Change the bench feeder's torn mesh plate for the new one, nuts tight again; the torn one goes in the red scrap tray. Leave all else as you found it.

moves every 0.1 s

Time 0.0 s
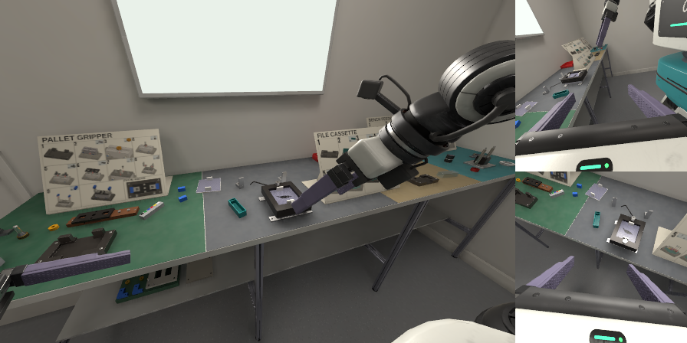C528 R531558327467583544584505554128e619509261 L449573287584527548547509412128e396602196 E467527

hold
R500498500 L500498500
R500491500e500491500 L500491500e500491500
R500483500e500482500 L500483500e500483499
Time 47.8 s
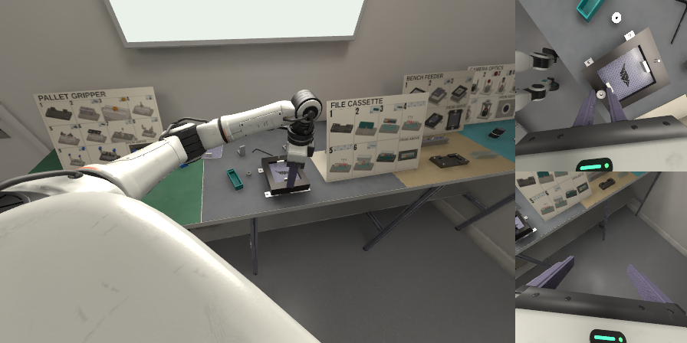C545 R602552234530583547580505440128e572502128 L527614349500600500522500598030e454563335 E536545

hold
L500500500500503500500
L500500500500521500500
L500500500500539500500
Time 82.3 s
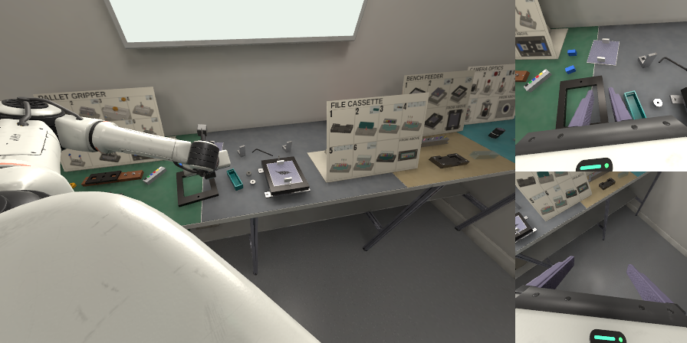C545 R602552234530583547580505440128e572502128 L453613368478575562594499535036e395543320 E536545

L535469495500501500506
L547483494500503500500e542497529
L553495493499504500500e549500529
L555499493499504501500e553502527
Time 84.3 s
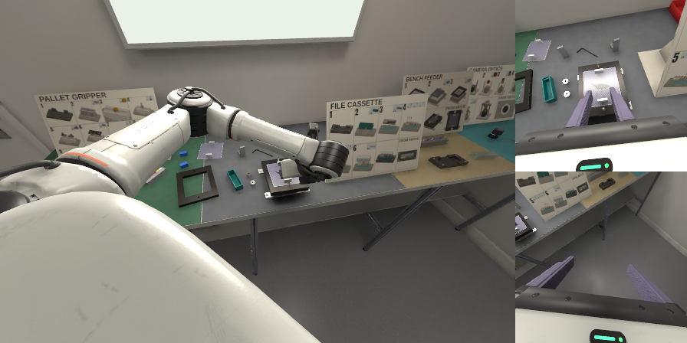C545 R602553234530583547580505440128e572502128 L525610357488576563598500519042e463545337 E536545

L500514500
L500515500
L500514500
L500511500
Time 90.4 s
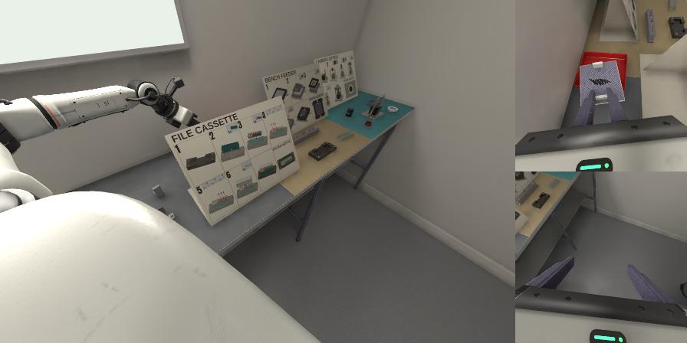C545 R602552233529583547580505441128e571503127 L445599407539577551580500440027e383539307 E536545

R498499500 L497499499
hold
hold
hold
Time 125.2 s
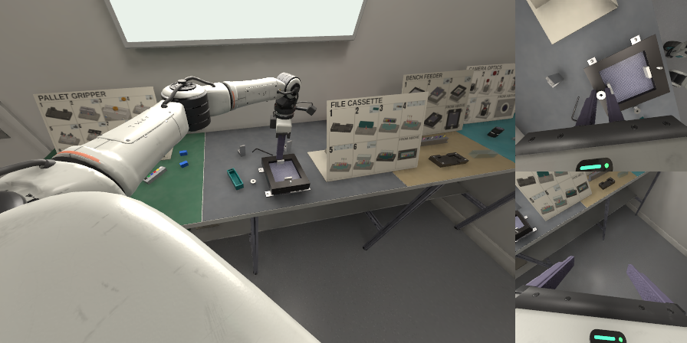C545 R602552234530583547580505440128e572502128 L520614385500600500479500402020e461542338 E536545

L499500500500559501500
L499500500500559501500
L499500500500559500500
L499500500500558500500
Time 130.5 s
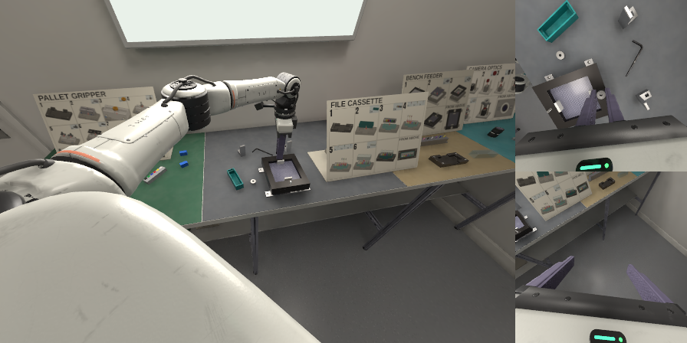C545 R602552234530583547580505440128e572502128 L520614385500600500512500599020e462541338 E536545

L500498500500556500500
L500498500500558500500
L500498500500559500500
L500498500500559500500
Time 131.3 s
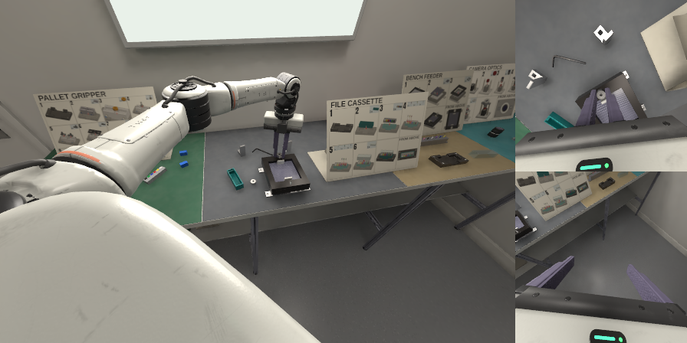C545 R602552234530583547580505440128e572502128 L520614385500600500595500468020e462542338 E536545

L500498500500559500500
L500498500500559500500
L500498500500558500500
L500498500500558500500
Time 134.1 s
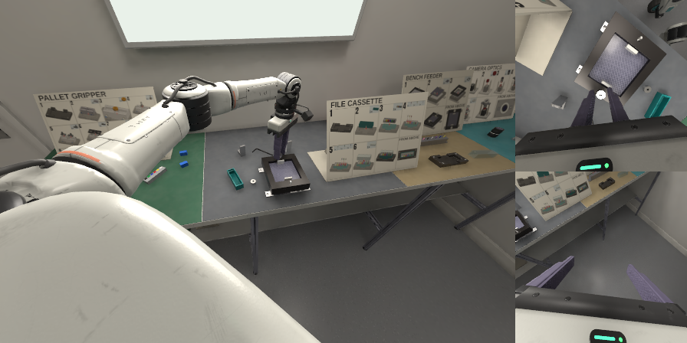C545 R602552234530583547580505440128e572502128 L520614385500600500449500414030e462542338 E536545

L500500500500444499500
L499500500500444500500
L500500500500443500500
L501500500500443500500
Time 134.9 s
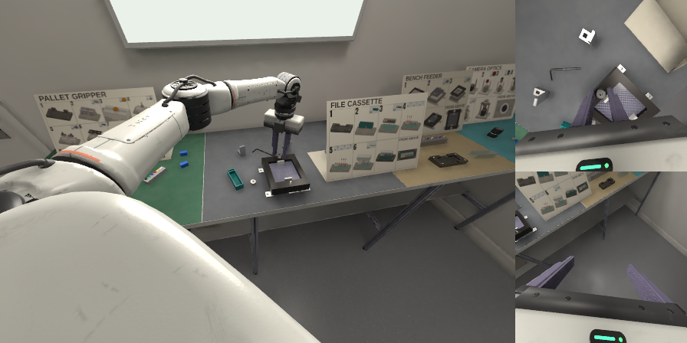C545 R602552234530583547580505440128e572502128 L520614385500600500593500463030e462541338 E536545

L500501500500443500500
L500500501500443500500
L500500500500444500500
L500500500500444500500
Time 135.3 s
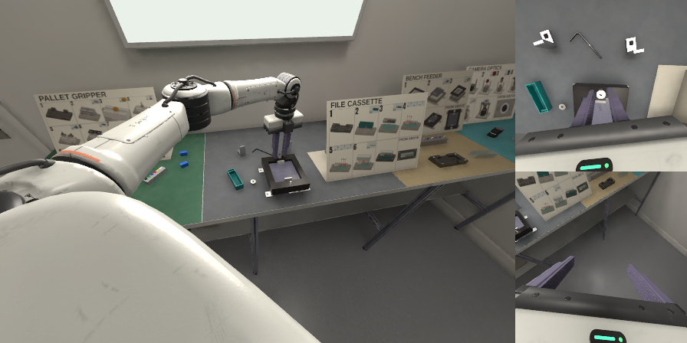C545 R602552234530583547580505440128e572502128 L520614385500600500588500547030e462542338 E536545

L500500500500443500500
L500499500500443500500
L500499500500444500500
L500500500500444500500
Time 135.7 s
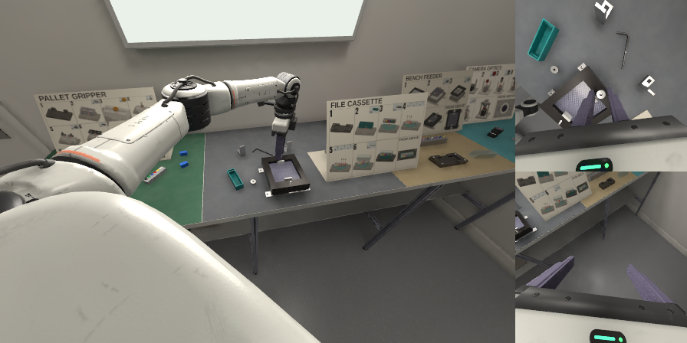C545 R602552234530583547580505440128e572502128 L520614385500600500522500598030e462542338 E536545

L500500500500446500470
L500500500500460500500
L500500500500476500500
L500500500500489500500
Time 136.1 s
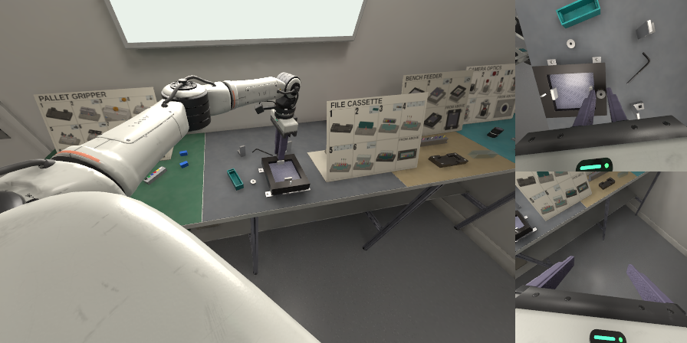C545 R602552234530583547580505440128e572502128 L520614385500600500470500595021e462542338 E536545

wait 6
L500501500
hold
hold
L500501500500521500500
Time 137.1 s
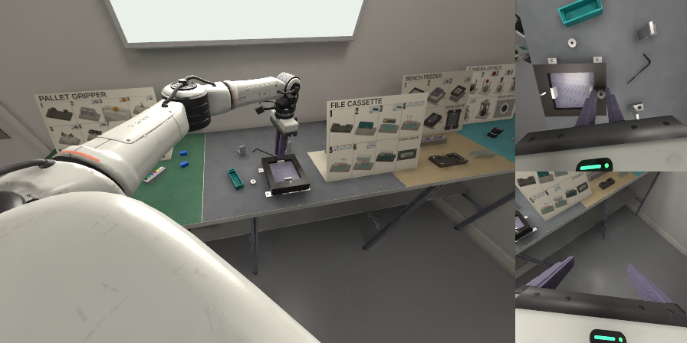C545 R602552234530583547580505440128e572502128 L520614385500600500473500596020e462542338 E536545

L500501500500543500500
L500501500500553500500
L500501500500556500500
L500501500500558500500
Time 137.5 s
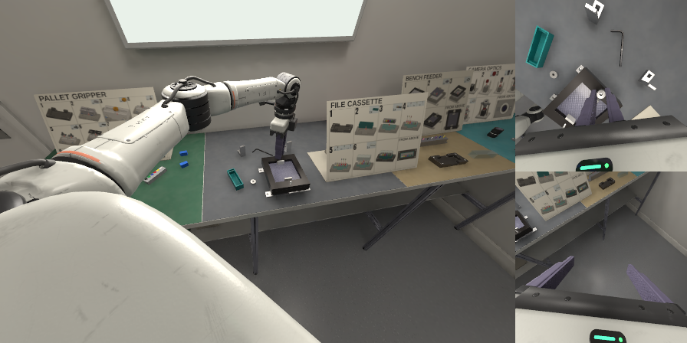C545 R602552234530583547580505440128e572502128 L520614385500600500552500585020e462542338 E536545

L500501500500559500500
L500501500500559500500
L500501500500559500500
L500501500500559500500
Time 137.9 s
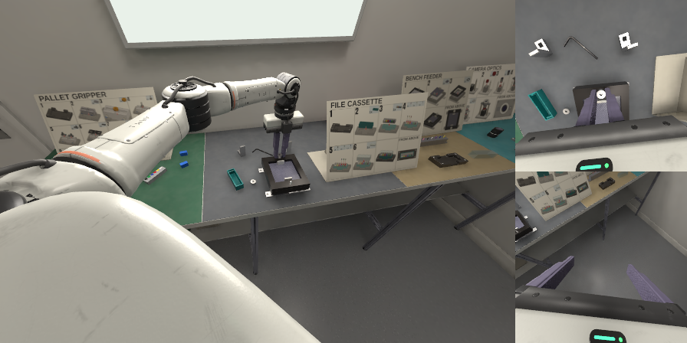C545 R602552234530583547580505440128e572502128 L520614385500600500599500512020e462542338 E536545

L500501500500558500500
L500501500500558500500
L500501500500559500500
L500501500500559500500
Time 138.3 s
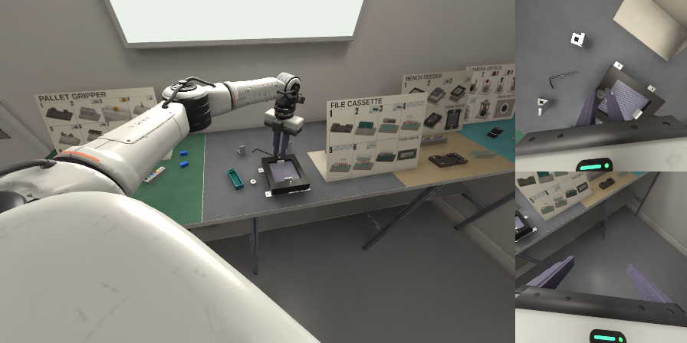C545 R602552234530583547580505440128e572502128 L520614385500600500572500430020e462542338 E536545

L500501500500559500500
L500501500500559500500
L500501500500558500500
L500501500500558500500
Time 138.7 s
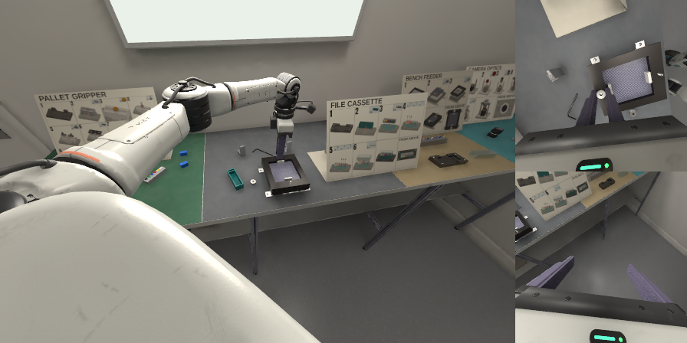C545 R602552234530583547580505440128e572502128 L520614385500600500491500400020e462542338 E536545

L500501500500559500500
L500501500500559500500
L500501500500559500500
L500501500500559500500
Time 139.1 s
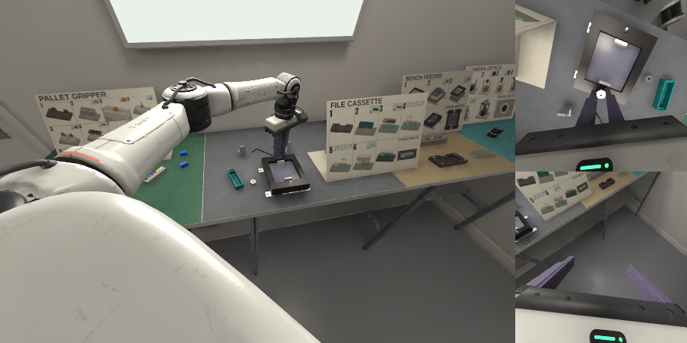C545 R602552234530583547580505440128e572502128 L520614385500600500416500445020e462543338 E536545

L500501500500559500500
L500501500500558500500
L500501500500558500500
L500501500500555500500
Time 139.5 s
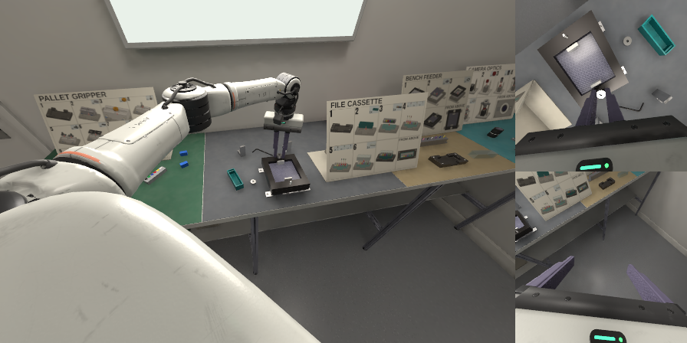C545 R602552234530583547580505440128e572502128 L520614385500600500405500530020e462543338 E536545

L500501500500548500510
L500501500500529500500
L500501500500510500500
hold
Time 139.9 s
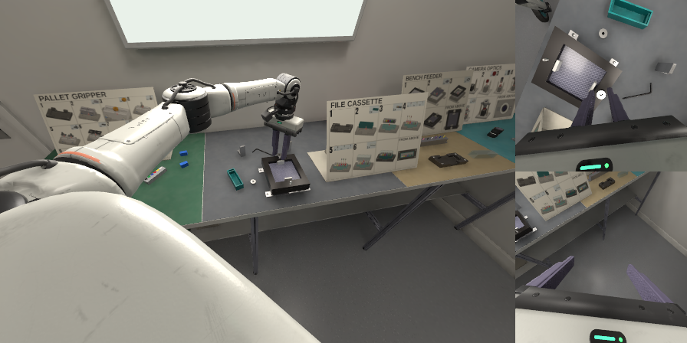C545 R602552234530583547580505440128e572502128 L520615385500600500421500562030e462543338 E536545

L500500500500496500500
L500499500500479500500
L500500500500461500500e502496501
L500500501500450500500
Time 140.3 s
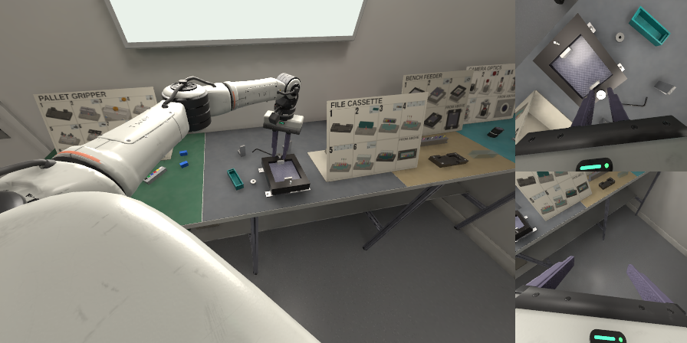C545 R602552234530583547580505440128e572502128 L520615385500600500403500525030e462542338 E536545

L500499500500445500500
L500499500500444500500
L500500500500443500500
L500500500500443500500
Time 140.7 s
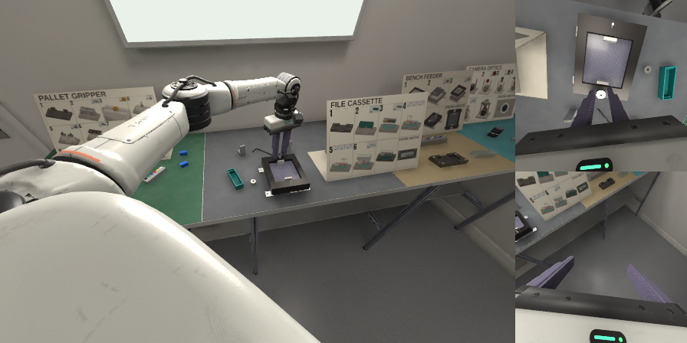C545 R602552234530583547580505440128e572502128 L520614385500600500418500443030e462542338 E536545

L500500500500444500500
L500500500500444500500
L500500500500443500500
L500500500501443500500
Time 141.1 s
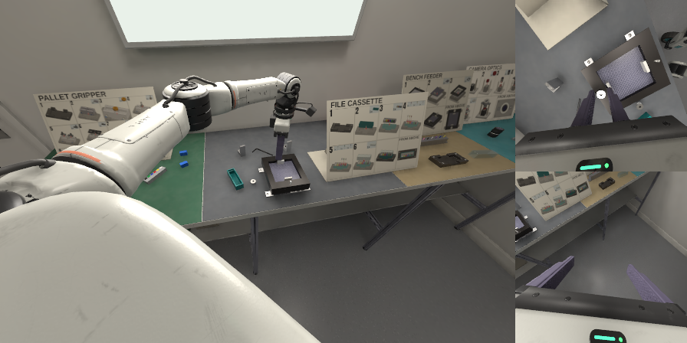C545 R602552234530583547580505440128e572502128 L520614385500600500490500401030e462542338 E536545

L500500500501443500500
L500500500500443500500
L500500500500444499500
L500500500500444500500
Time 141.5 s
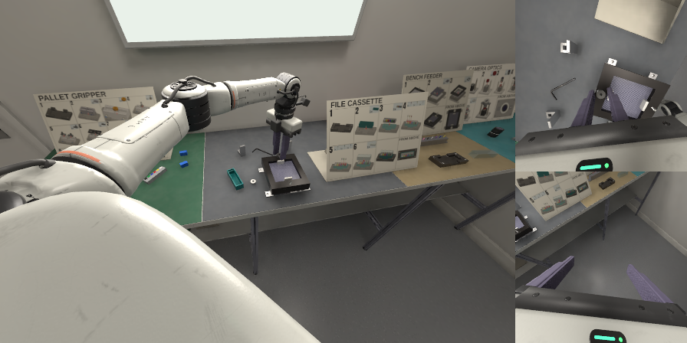C545 R602552234530583547580505440128e572502128 L520614385500600500569500428030e462542338 E536545

L500499501500443500500
L501500500500443500500
L500500500501444500500
L500500500500444500500
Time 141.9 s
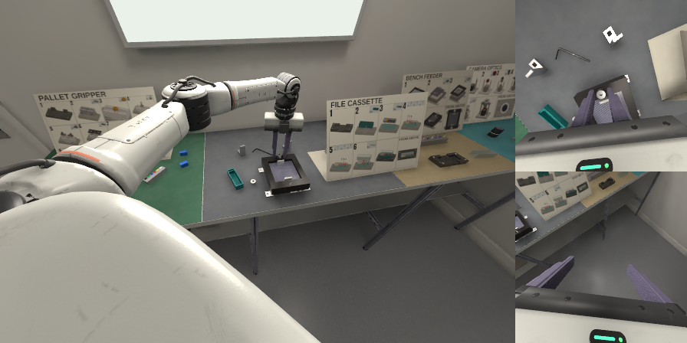C545 R602552234530583547580505440128e572502128 L520614385500600500600500505030e462542338 E536545

L500500500500443500500
L500500500500443500500e500497500
L500500500500444500500
L500499500500444500500
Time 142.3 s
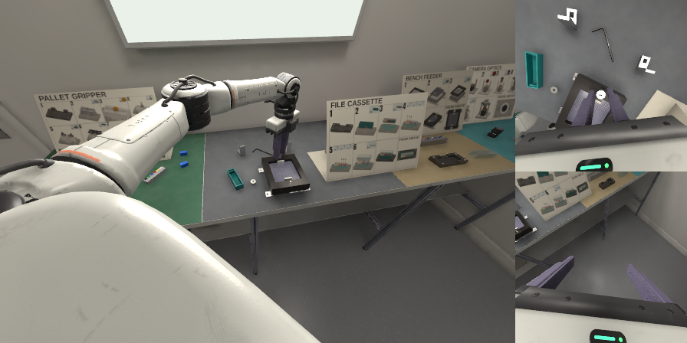C545 R602552234530583547580505440128e572502128 L520614385500600500561500580030e462541338 E536545

L500501499500443500500
L500500500500443500500
L500500500500446500470
L500500500500460500500
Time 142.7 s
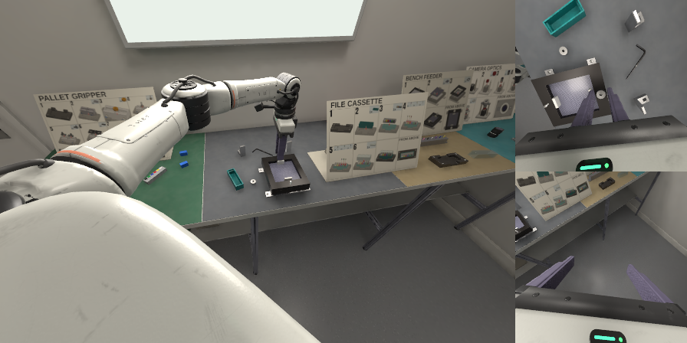C545 R602552234530583547580505440128e572502128 L520614385500600500483500599030e462541338 E536545

L500500500500476500500
L500500500500489500500
hold
hold
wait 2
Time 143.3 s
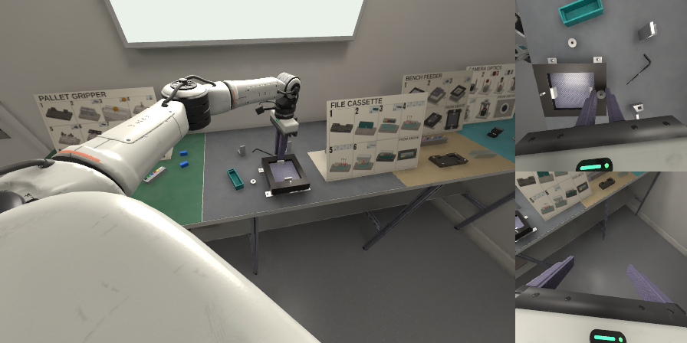C545 R602552234530583547580505440128e572502128 L520614385500600500469500595020e462541338 E536545

L500500500500521500500
L500500500500543500500
L500500500500553500500
L500500500500557500500
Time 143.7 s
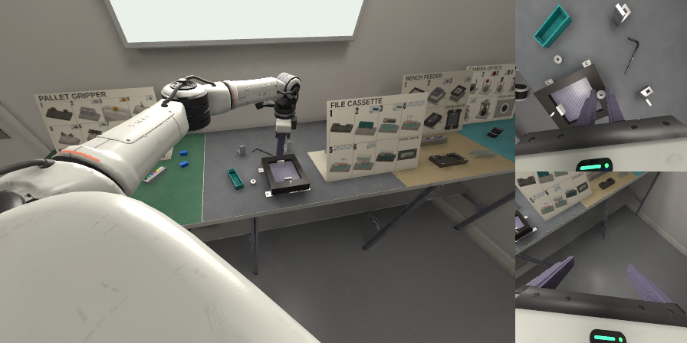C545 R602552234530583547580505440128e572502128 L520614385500600500521500598020e462542338 E536545

L500500500500559500500
L500500500500559500500
L500500500500558500500
L500500500500558500500
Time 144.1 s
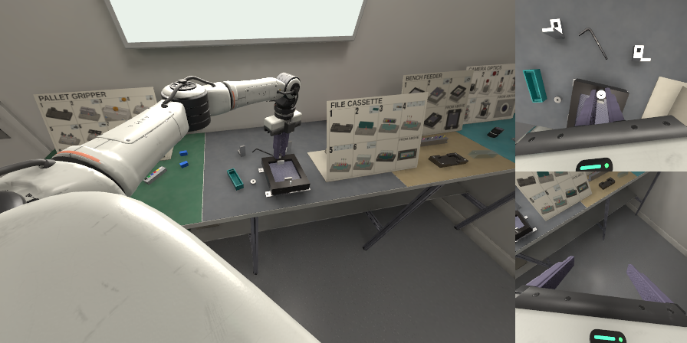C545 R602552234530583547580505440128e572502128 L520615385500600500589500545020e462542338 E536545

L500500500500559500500
L500500500500559500500
L500500500500559500500
L500500500500559500500
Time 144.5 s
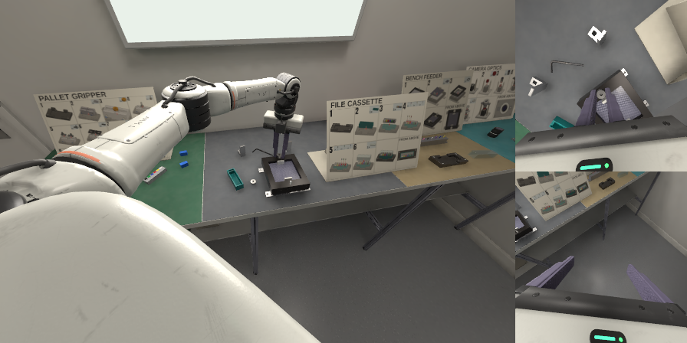C545 R602552234530583547580505440128e572502128 L520615385500600500591500458020e462542338 E536545

L500500500500559500500
L500500500500558500500
L500500500500558500500
L500500500500559500500
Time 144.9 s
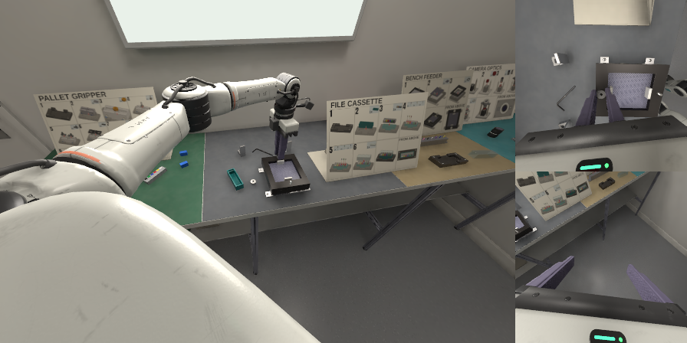C545 R602552234530583547580505440128e572502128 L520615385500600500524500403020e462542338 E536545

L500500500500559500500
L500500500500559500500
L500500500500559500500
L500500500500559500500
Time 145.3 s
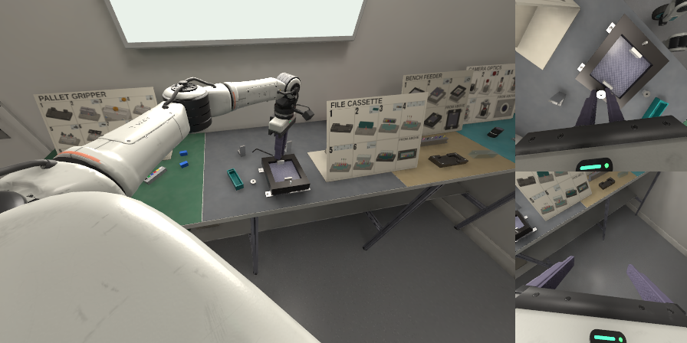C545 R602552234530583547580505440128e572502128 L520615385500600500439500421020e462543338 E536545

L500500500500558500500
L500500500500558500500
L500500500500559500500
L500500500500558500500
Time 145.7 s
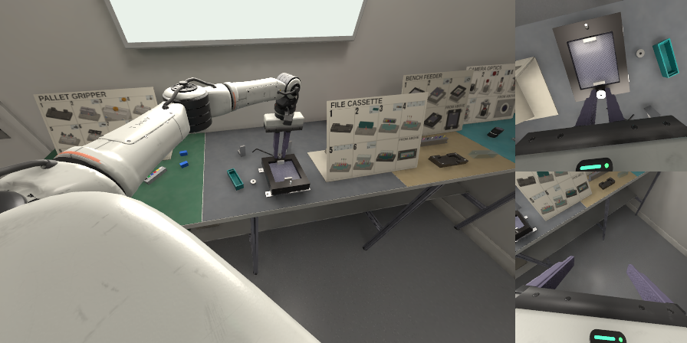C545 R602552234530583547580505440128e572502128 L520615385500600500400500498020e462543338 E536545

L500500500500555500500
L500500500500548500510
L500500500500529500509
L500500500500510500500
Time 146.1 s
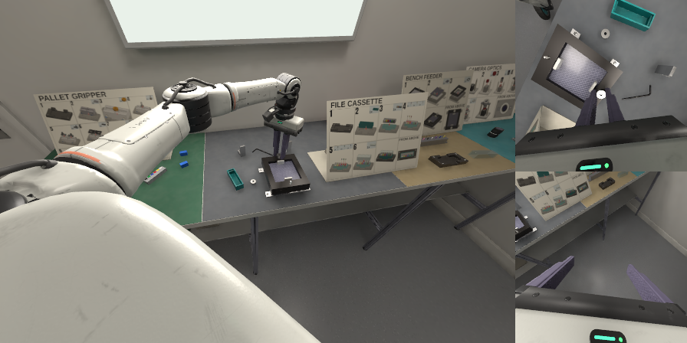C545 R602552234530583547580505440128e572502128 L520615385500600500420500560020e462543338 E536545

hold
L500500500500497500500
L500500500500480500500
L500500500500462500500
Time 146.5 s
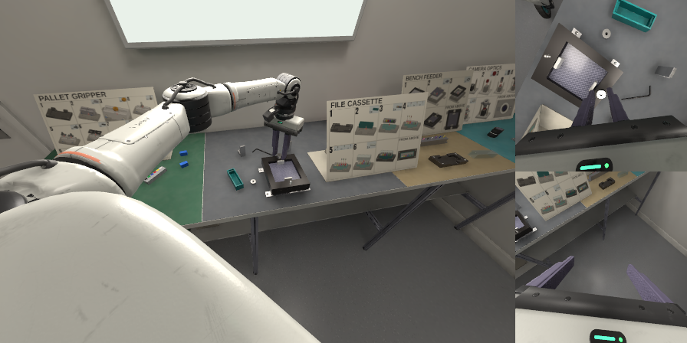C545 R602552234530583547580505440128e572502128 L520615385500600500414500551029e462543338 E536545

L500500500500452500500e500496500
L500500500500448500500
L500500500500446500500
L500500500500446500500
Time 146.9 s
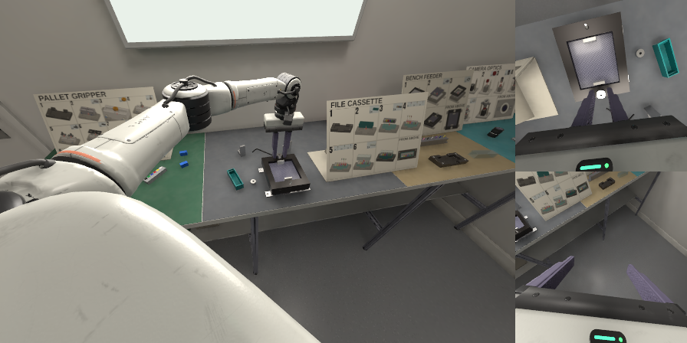C545 R602552234530583547580505440128e572502128 L520615385500600500403500476029e462542338 E536545

L500500500500446500500
L500500500500446500500
L500500500500446500500
L500500500501446500500
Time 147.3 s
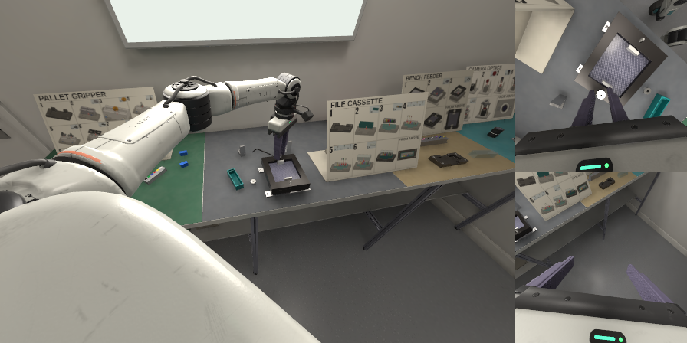C545 R602552234530583547580505440128e572502128 L520615385500600500451499413029e462542338 E536545

L500500500501446500500
L500499501500445499500
L500499501500445499500
L500500500500446500500
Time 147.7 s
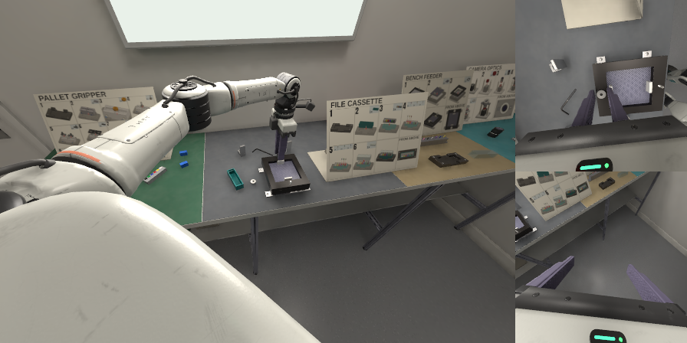C545 R602552234530583547580505440128e572502128 L520614385500600500532500405029e462542338 E536545

L500500499500446500500
L500500500500446500500
L500500500500446500500
L500500500500446500500
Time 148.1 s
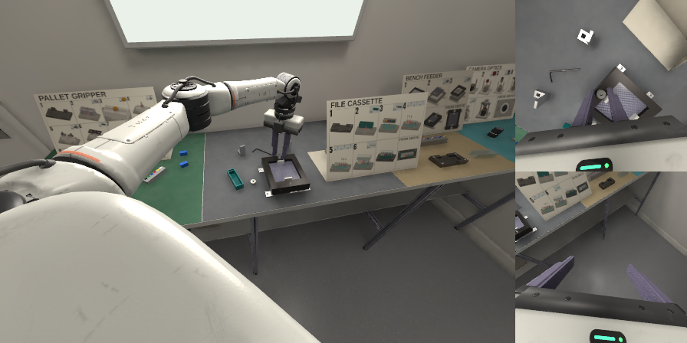C545 R602552234530583547580505440128e572502128 L520614385500600500591500459029e462542338 E536545

L500500500500446500500
L500500500500446500500
L500500500500446500500
L500500500500449500470
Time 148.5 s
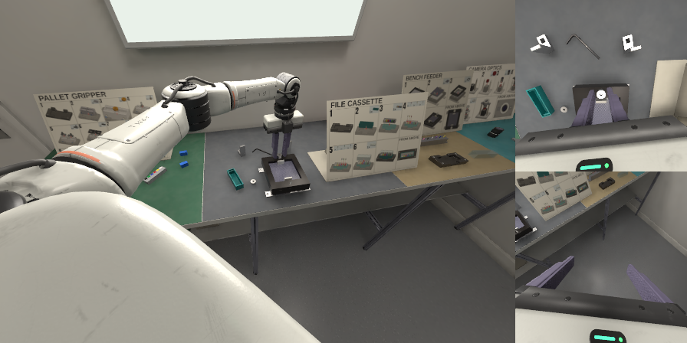C545 R602552234530583547580505440128e572502128 L520614385500600500592500540029e462542338 E536545

L500500500500462500500e502496501
L500500500500477500500
L500500500500489500500
hold
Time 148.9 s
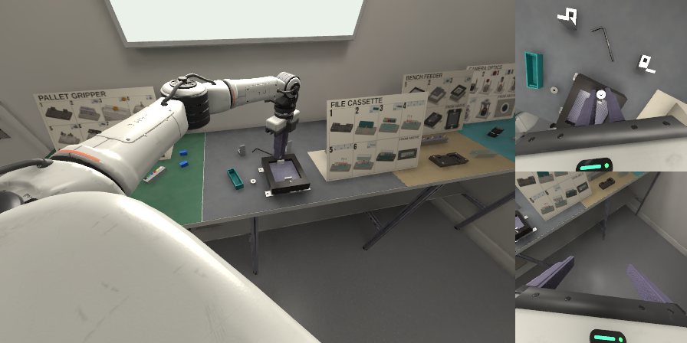C545 R602552234530583547580505440128e572502128 L520614385500600500569500573021e462541338 E536545

hold
hold
hold
L500500500500521500500
L500501500500543500500
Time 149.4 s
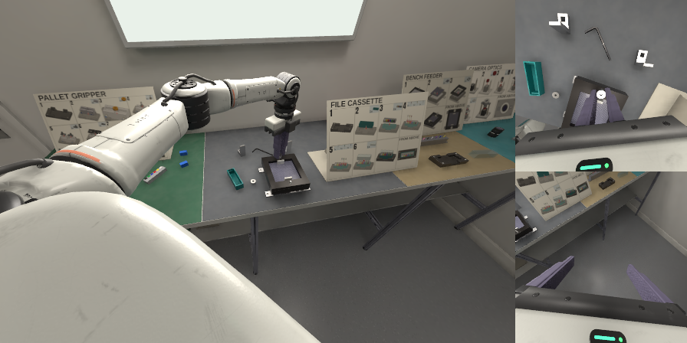C545 R602552234530583547580505440128e572502128 L520614385500600500583500556020e462541338 E536545

L500500500500553500500
L500500500500556500500
L500500500500557500500
L500500500500558500500
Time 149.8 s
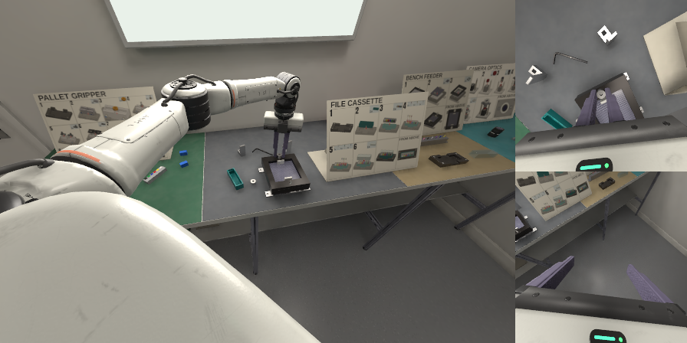C545 R602552234530583547580505440128e572502128 L520614385500600500597500474020e462541338 E536545

L500500500500558500500
L500500500500558500500
L500500500500558500500
L500500500500558500500
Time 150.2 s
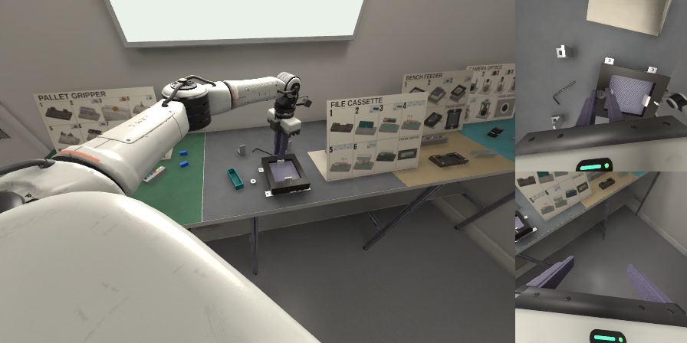C545 R602552234530583547580505440128e572502128 L520614385500600500541500409020e462541338 E536545

L500500500500558500500
L500500500500558500500
L500500500500558500500
L500500500500558500500
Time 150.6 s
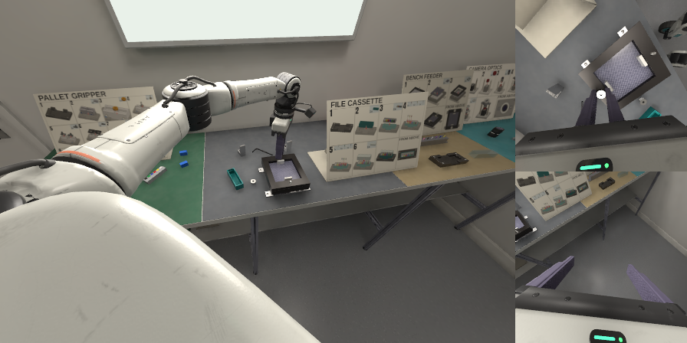C545 R602552234530583547580505440128e572502128 L520614385500600500456500410020e462542338 E536545

L500500500500558500500
L500500500500559500500
L500500500500559500500
L500500500500559500500
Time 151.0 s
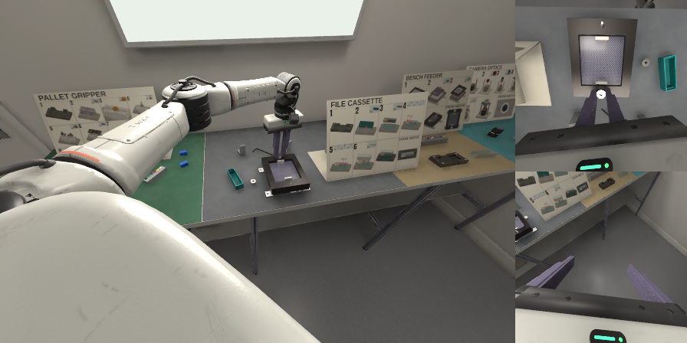C545 R602552234530583547580505440128e572502128 L520614385500600500406500466021e462542338 E536545

L500500500500560500500
L500500500500557500500
L500500500500547500500
L500500500500534500513
